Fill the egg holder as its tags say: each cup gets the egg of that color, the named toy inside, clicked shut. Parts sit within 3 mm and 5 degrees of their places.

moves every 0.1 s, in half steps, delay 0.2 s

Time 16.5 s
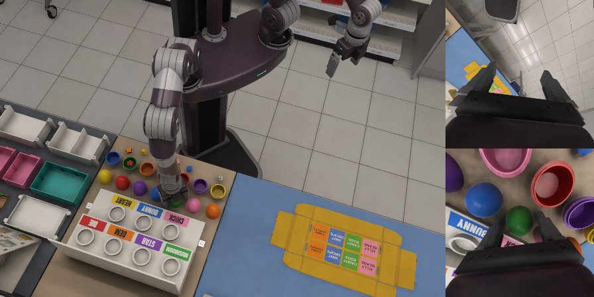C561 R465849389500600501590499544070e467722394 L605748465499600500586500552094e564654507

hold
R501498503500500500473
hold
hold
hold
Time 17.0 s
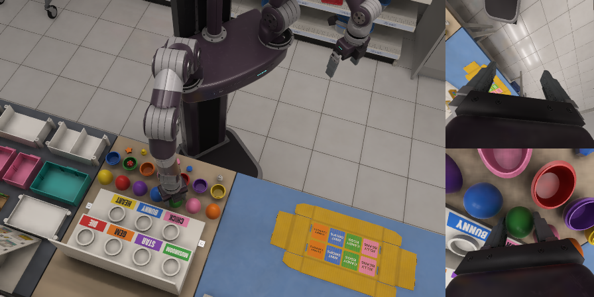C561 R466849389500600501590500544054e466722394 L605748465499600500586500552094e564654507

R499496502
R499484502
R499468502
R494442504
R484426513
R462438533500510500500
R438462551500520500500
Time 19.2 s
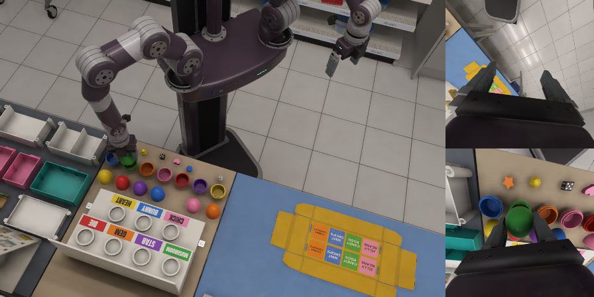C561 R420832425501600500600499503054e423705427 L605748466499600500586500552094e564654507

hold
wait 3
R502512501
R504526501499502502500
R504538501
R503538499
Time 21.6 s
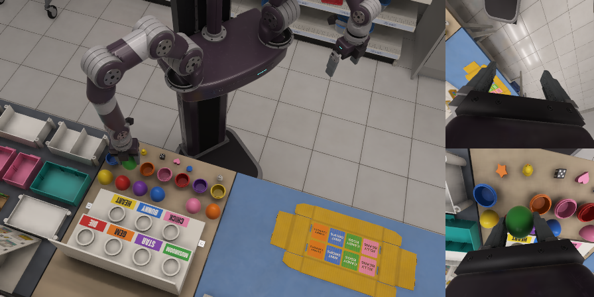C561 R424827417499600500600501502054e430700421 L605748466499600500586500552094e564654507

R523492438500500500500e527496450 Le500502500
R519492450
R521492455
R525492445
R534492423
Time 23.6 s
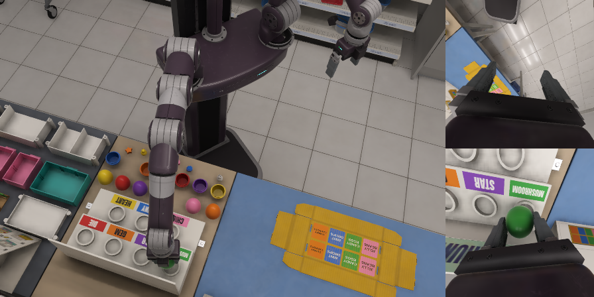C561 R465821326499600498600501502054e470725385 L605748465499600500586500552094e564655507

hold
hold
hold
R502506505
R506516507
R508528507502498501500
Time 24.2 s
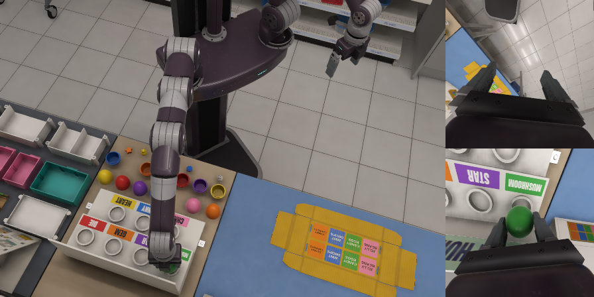C561 R466822324500600496600500502054e471727385 L605748465499600500586500552094e564655507

R506532507
R502526505500500500500
R501514503498500499514
hold
R499500502500500500500
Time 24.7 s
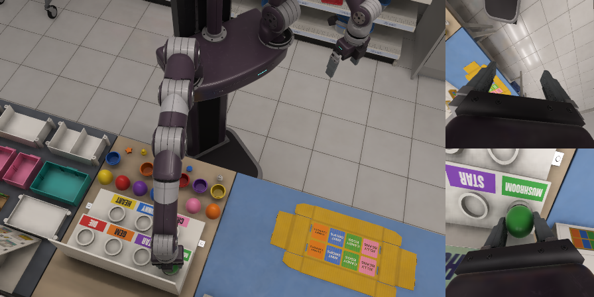C561 R467828325499600497600501502054e471733385 L605748465499600500586500552094e564655507

R499498502
R500496504
R502482507
R502464511
R501440526
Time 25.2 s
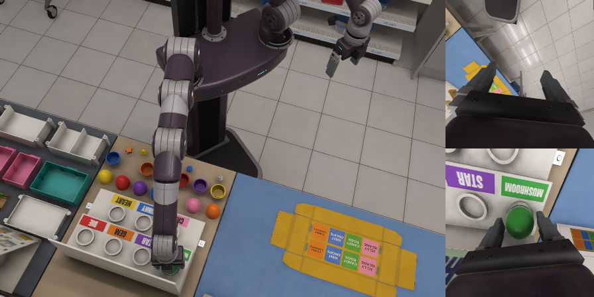C561 R467829325500600497600500502068e471734385 L605748465499600500586500552094e564655507

R503426548
R507440578503500499500
R511470600507500498469
R512496609
R514510610504502500500
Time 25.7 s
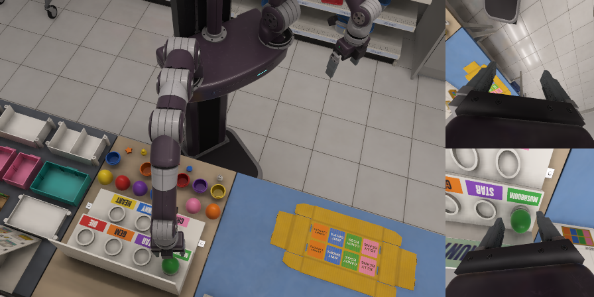C561 R467816334500600497600500502068e471712387 L605748465499600500586500552094e564655507

R514518610504504500500
R514524610503504499500
R514526610502504501500
R512526609502504501500
R513526607503504499500
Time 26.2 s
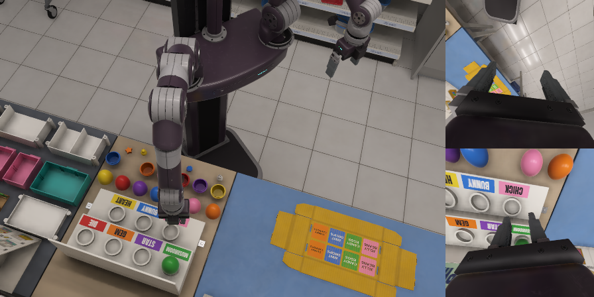C561 R471820362500600500600500500037e473699393 L605748465499600500586500552094e564655507

R513526606501504498500
R513526607500504500500
R513526607500504500500
R513526606501504498500
R512526605503504499500
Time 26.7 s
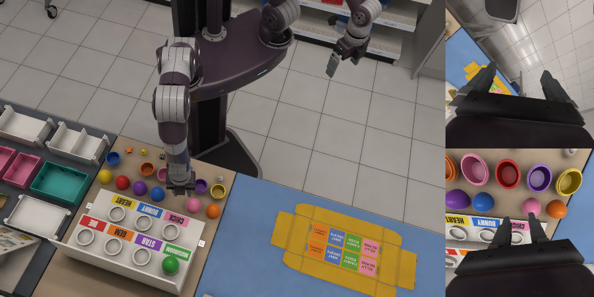C561 R475827389500600500600500496037e475700394 L605748465499600500586500552094e564655507

R510526602500504500500
R511524594500504500500
R508518574
R505510549
R503504525
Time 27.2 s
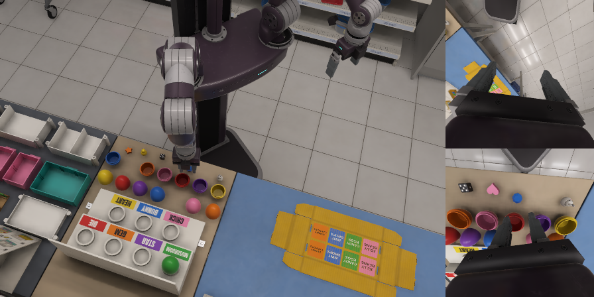C561 R478835416500600500600500493037e479712392 L605748466499600500586500552094e564655507

hold
hold
R499498502500502500500
hold
hold
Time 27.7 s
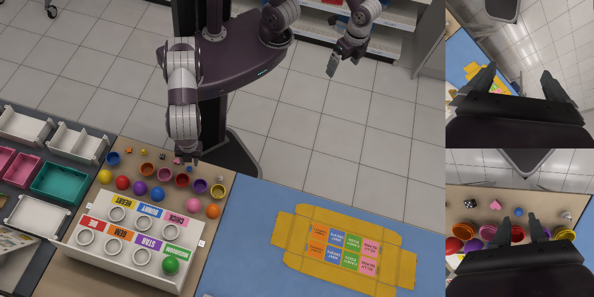C561 R479836422500600500600500492037e481717392 L605748466499600500586500552094e564655507

hold
hold
R497500501
hold
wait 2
R499506502500496500500
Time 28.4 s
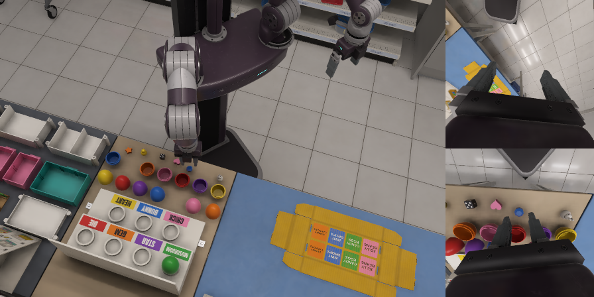C561 R479836422500600500600500491037e481717391 L605748466499600500586500552094e564655507

R498516499501494498500
R496532499501488498500
R494544498500486500500
R496546499500488500500
R500538500
R500526500
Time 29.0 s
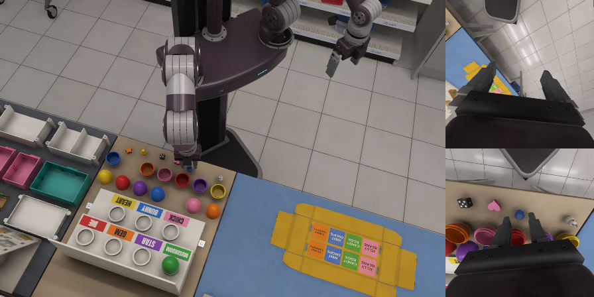C561 R478843422500600501600500499037e479723390 L605748466499600500586500552094e564655507

R499514502
hold
hold
R500498500498500499476
hold
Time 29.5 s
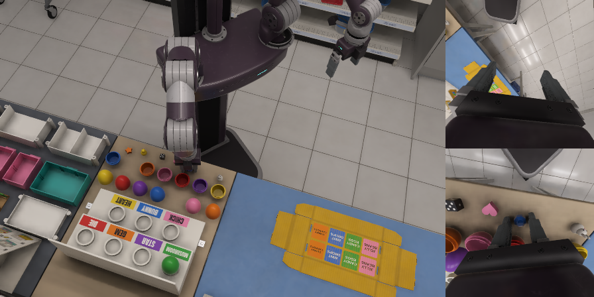C561 R478849421500600501600500501037e479730390 L605748466499600500586500552094e564655507

R499498502500500500500
hold
R499496502
R501484503
R497468501
R485444501
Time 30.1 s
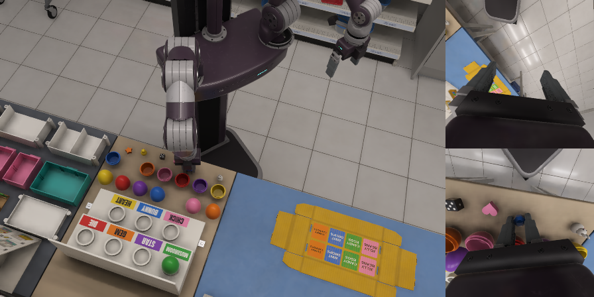C561 R478849421500600501600500501024e479730390 L605748466499600500586500552094e564655507

R466432500500498500500
R435450497
R408478495500496500500
R393494494
R391498493499496502500
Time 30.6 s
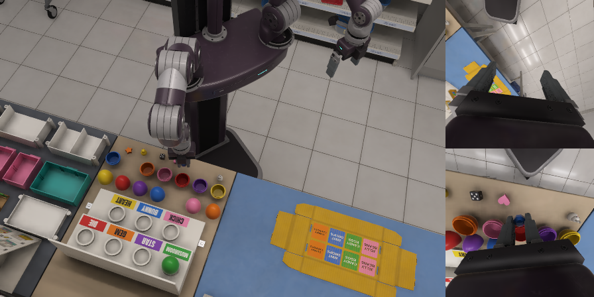C561 R471837421501600500600499502024e466716392 L605748466499600500586501552094e564655507

R395500494
R403500495501496503500
R427498496
R452498497
R475498499
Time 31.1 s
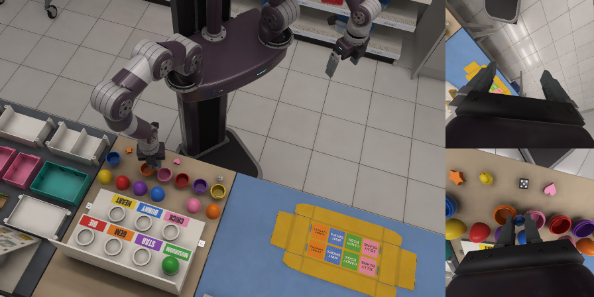C561 R444836420501600500600499506024e433711406 L605748466499600500586500552094e564655507

hold
hold
hold
hold
hold
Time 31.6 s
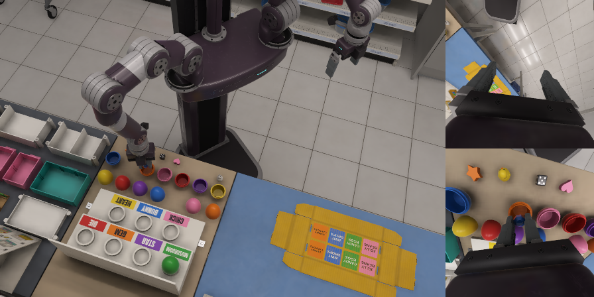C561 R437836419501600501600499506024e429710409 L605748466499600500586500552094e564655507

R502500501
hold
hold
R501498503
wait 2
R503508503
R503516503497500501500
R501520503
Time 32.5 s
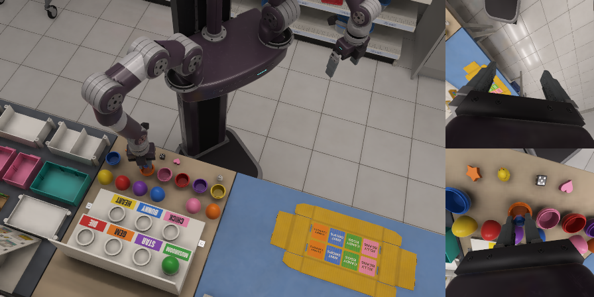C561 R437836419500600501600499506024e429710409 L605748466499600500586500552094e564655507

R502518501
R501514503
R502508501500500500510
hold
R502500501
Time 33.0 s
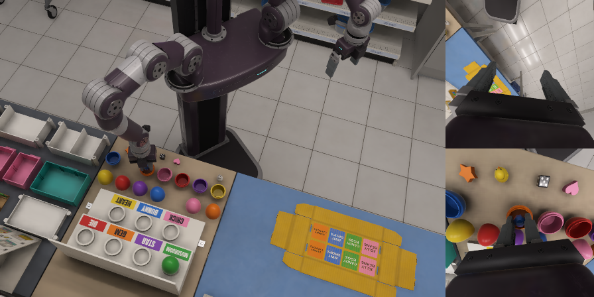C561 R437841420500600500600500506026e428715409 L605748466499600500586500552094e564655507

hold
R501496503
R504482500
R513468494500498500537
R541468477500492500500
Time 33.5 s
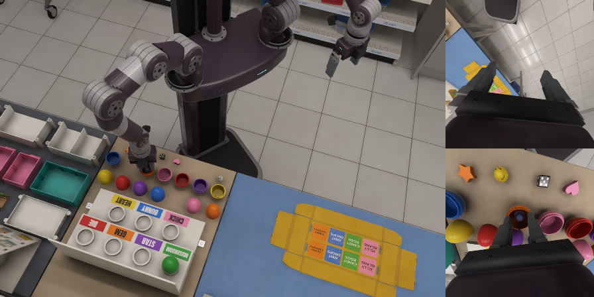C561 R437841419500600500600500506034e428716408 L605748466499600500586500552094e564655507

R573476459500486500500
R592488445500484500500
R597496441500484500500
R600498440500482500500
R599498443501482498500
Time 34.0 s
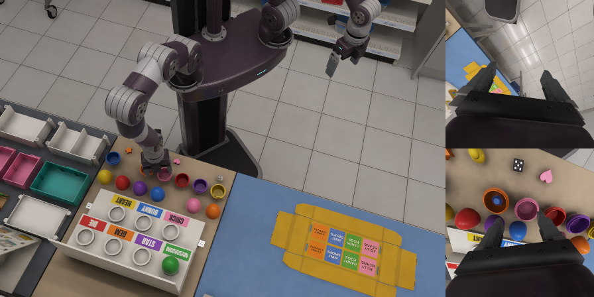C561 R453835410500600500599500516071e445710399 L605748466500600500586500552094e564655507

R597498441499482497500
R597500441498482499500
R597500441498482499500
R598500439499484497500
R596498440499484497500
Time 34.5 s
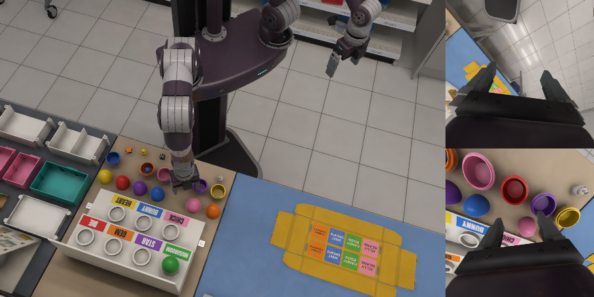C561 R479835393499600500595501531071e477708392 L605748466500600500586500552094e564655507

R588498443498484499500
R568500457498486499500
R547500473500492500500
R524498488
R508498497
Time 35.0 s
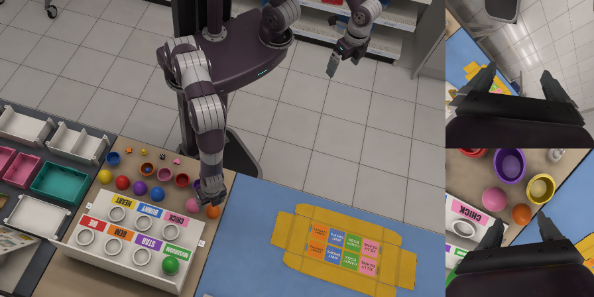C561 R501835380499600500590500544071e496709393 L605748466499600500586500552094e564655507

R500498500498498499500
hold
hold
R497508501
R496518499
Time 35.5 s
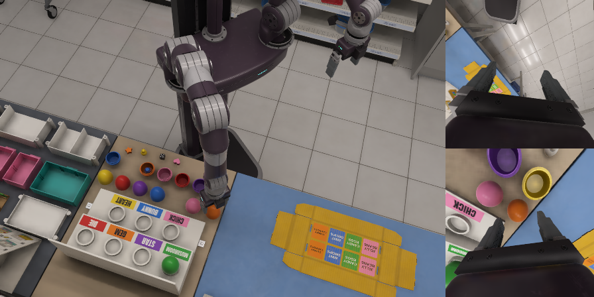C561 R503835378500600500589500545071e499710393 L605748466499600500586500552094e564655507

R494536498501502498500
R493548497
R494550500
R497542501
R501528503
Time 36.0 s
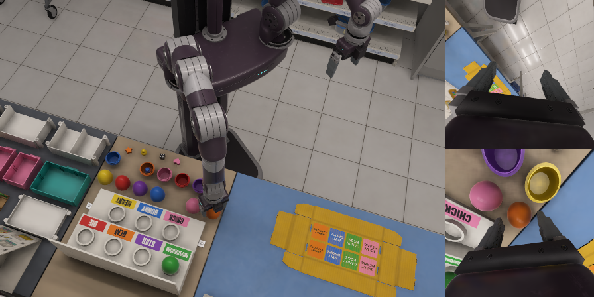C561 R502844378500600501590499544071e498717391 L605748466499600500586500552094e564655507

R501514503
R499504502
hold
hold
R499498502500500500472
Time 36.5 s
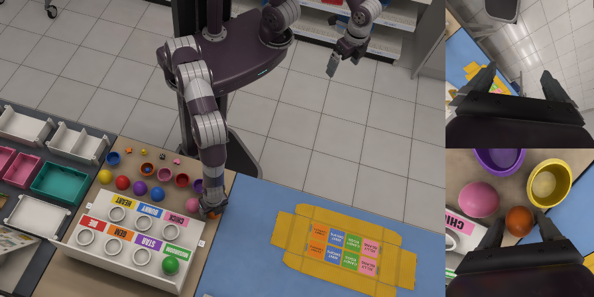C561 R502849378500600500590500544071e498723390 L605748466499600500586500552094e564655507

hold
hold
hold
R499496502
R499482502
R499464504
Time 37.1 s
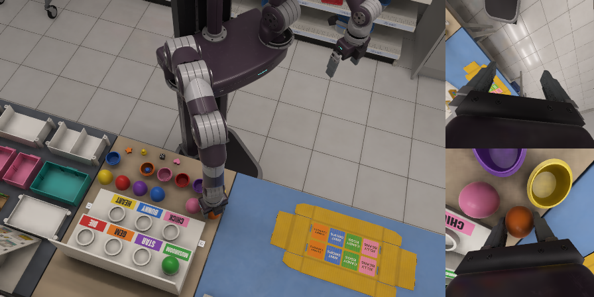C561 R502849378500600500590500544055e498723390 L605748466499600500586500552094e564655507

R491438507
R477422517500504500500
R453438529500510500500
R432468543500514500500e445468515 Le501498498
R418490552502516501500e432488532 Le501496498
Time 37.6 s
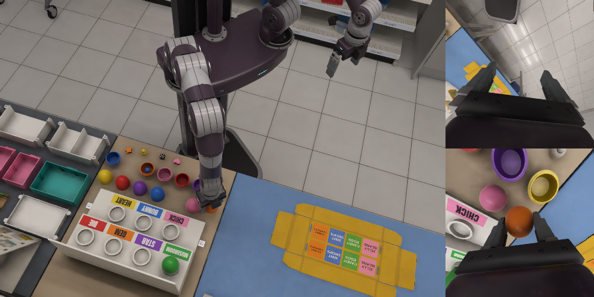C561 R498836380501600499591500542055e496712392 L605748466499600500586500552094e564655507

R409496560503518499500e421496551 Le503496499
R407498565501518498500e416498558 Le503498499
R406496567500518500500e416498558 Le501500496
R406496567500518500500e417498554 Le503500499
R407498565501520498500e418498552 Le501500498
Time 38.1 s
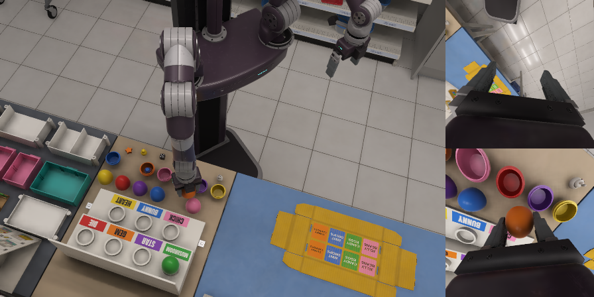C561 R476834394500600500596500528055e478707403 L605748465499600500586500552094e564654507

R408498563501520498500e417500550
R408498561501518498500e419498555 Le499500502
R409496560501518498500e422500558
R410496556501518498500e426498560
R425496544501516498500e445500556
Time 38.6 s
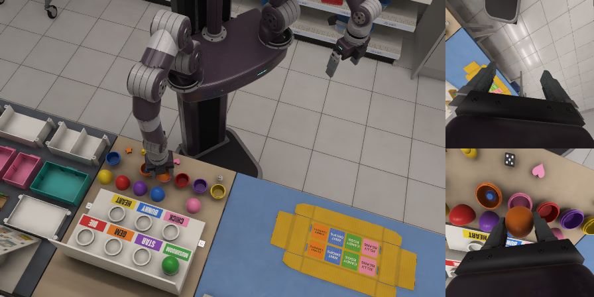C561 R452833410500600500599500512055e457707416 L605748466499600500586501552094e564654507

R446496529500510500500e467500547
R469496514500506500500e486500531
R489496507e497500518
Re501500509
hold
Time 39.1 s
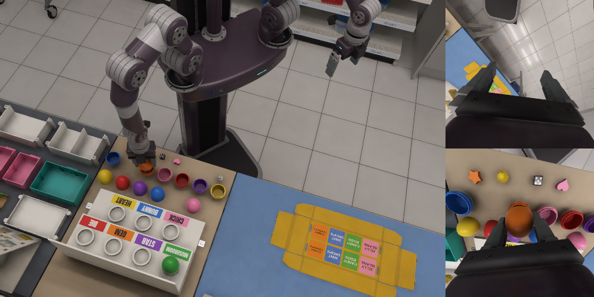C561 R437833420501600501600499502055e443706426 L605748466499600500586500552094e564654507

hold
R499502502e507504511 Le502500501
R500512500e504514506
R501524498497500501500e502526501 Le499502502
R501534498e499534497 Le500498500
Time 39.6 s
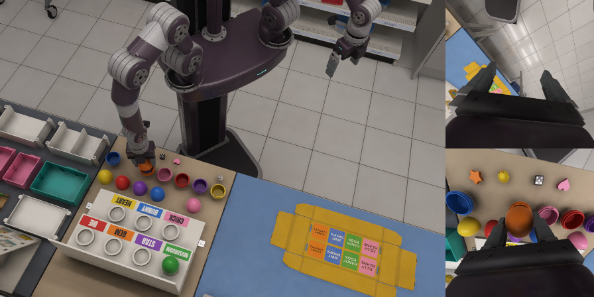C561 R437833420501600501600499502055e444707427 L605748466499600500586500552094e564654507

R501536498e499538497 Le503496499
R502532501
R502524501
R501518503
R501520503
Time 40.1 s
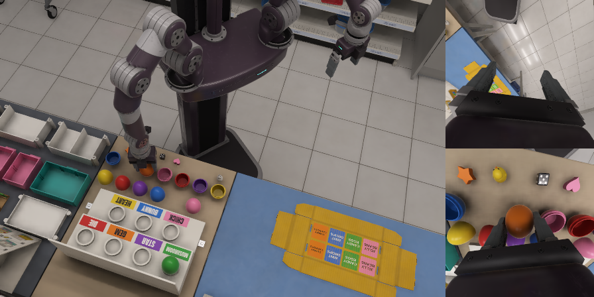C561 R437842419500600500600500502055e444715427 L605748466499600500586500552094e564654507

hold
hold
hold
hold
R502502501
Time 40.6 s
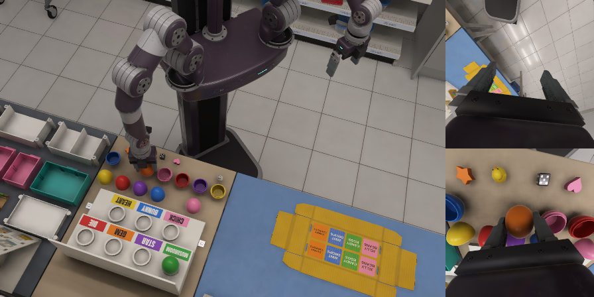C561 R437842419500600499600500502055e444716427 L605748466499600500586501552094e564654507

R500478500e500478500 Le499500502
R498440493e500440496 Le499500502
R494408481e503414493 Le498500499
R488420448e508432484
R479448415e511466472
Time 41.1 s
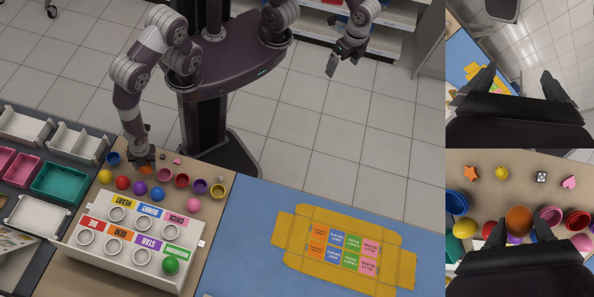C561 R437834418500600499600500502055e444711427 L605748465499600500586500552094e564654507

R472472393e507494460
R469484385
R467486383
R470486386
R472484389497500501500
